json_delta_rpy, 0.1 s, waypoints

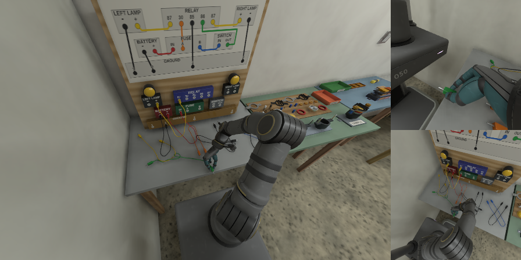R 297 -20 29, -47 -1 -88, -3 100 1, 3, tips 15 26 104, 14 45 105, 5 38 53. Base. Head -15 48. Camera 16 138 669, 65 -17 -74, -26 -97 0

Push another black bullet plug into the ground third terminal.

{"arm": {"position": {"x": 6.6, "y": -81.4, "z": 0.4}, "rotation": {"roll": -0.1, "pitch": -0.2, "yaw": -0.6}, "grip": 0.00, "thumb": {"thumb_x": 1.5, "thumb_y": 10.1, "thumb_z": -2.1}, "index": {"index_x": 1.6, "index_y": -10.2, "index_z": -4.1}, "middle": {"middle_x": 0.0, "middle_y": 0.0, "middle_z": 0.6}}, "base": {"forward": 0.3, "left": 0.1, "turn_left": 0.0}, "head": {"pan": 0.7, "tilt": -0.3}}
